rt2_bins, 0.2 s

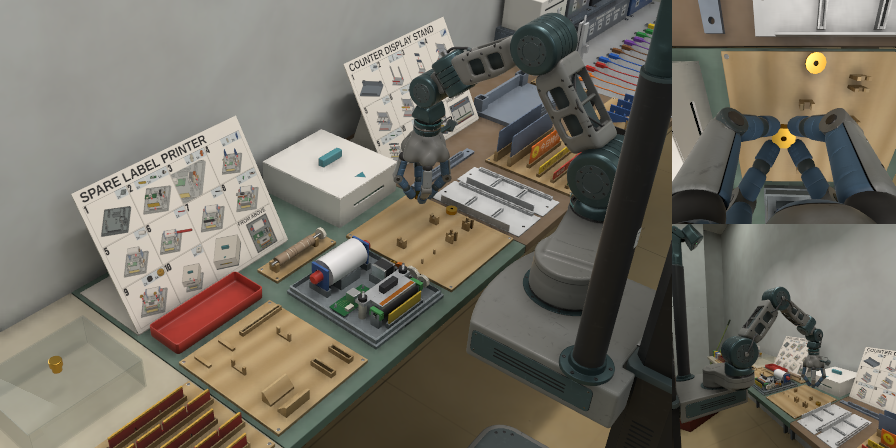R 497 -166 79, 1 1 -100, -69 72 0, 20, tips 0 -19 157, 19 0 157, 0 20 157, -20 0 157. Base. Camera -374 1217 1130, 51 -64 -58, -77 -64 2

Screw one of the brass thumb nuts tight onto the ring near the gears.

0 109 163 138 127 129 181 248 128 130 127 126 128 126 128 126 126 130 128 126 128 128 128
